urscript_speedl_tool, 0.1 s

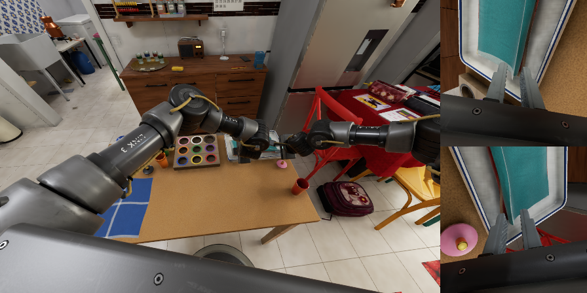R 296 581 486, -6 81 58, -9 -58 81, 20. L 97 582 464, -6 82 58, 9 58 -81, 20. Base. Camera 636, 0 76 65, 100 0 0

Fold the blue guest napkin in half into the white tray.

speedl(in_tool([0.003, 0.003, -0.098, 0.00, 0.00, 0.00]), a=5) # right
rq_move(209) # right
speedl(in_tool([0.005, -0.001, -0.099, 0.00, 0.00, 0.00]), a=5) # left
rq_move(209) # left
set_base([0.000, 0.000, 0.00])
